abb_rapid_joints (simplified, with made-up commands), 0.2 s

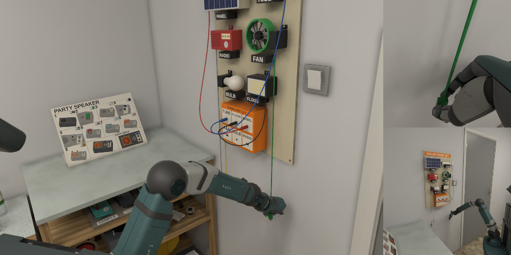R joints 34 27 100 8 42, 616 -331 716, 43 20 -88, 41 -91 0, 5, tips 16 33 125, 16 62 126, 6 44 74. Torso joints 309. Base. Camera -365 -377 1454, 88 30 -36, 30 -95 -7
MoveAbsJ [33.8,27.0,100.4,7.6,41.8], v10, fine, tool0;
g_MoveTo 5.4;
Set_thumb [15.6,32.7,124.5];
Set_index [15.6,62.4,125.8];
Set_middle [6.4,43.9,74.3];
Set_torso [309.2];
Set_base [0.0,0.0,0.0];

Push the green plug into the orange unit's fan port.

g_MoveTo 0.0;
Set_thumb [14.6,36.7,124.5];
Set_index [15.6,56.4,125.8];
Set_middle [6.4,43.9,74.5];
Set_base [0.2,0.0,0.0];
